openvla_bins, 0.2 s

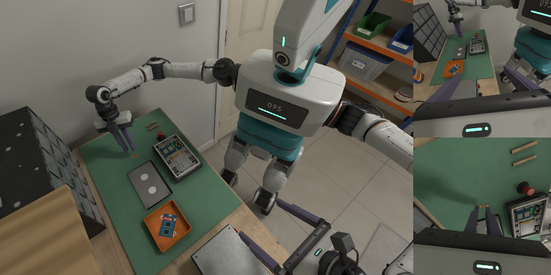R -329 44 850, 15 74 66, 98 -21 1, 20. L 149 216 524, -49 -17 85, 79 -49 36, 128. Base. Camera 1648, 0 -60 -80

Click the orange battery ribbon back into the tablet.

130 130 128 137 82 98 40 128 128 128 128 128 128 255 128 128 128
